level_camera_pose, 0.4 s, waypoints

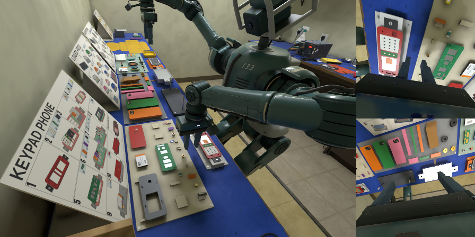R -141 200 944, 0 100 0, -30 0 95, 110. L 70 437 441, 0 100 1, -95 0 -31, 28. Base. Camera 480, 3 59 81, 100 -5 0
R465550486500600500470500595110 L518609360500600501405500469028 B500500500

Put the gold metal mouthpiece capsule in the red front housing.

L511612354500600500405500469015
